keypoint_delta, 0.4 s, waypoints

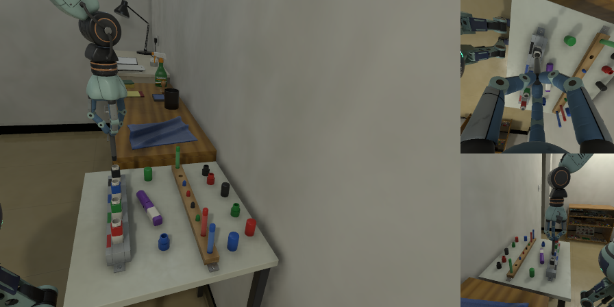R -293 309 672, 1 100 0, 99 -1 10, 7, tips 0 -11 145, 9 6 146, -11 6 146. Base. Camera 519, 5 46 89, 99 -11 0

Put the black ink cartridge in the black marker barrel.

R502523499485499503508500505t500522486i472483477m528484478 B500500500
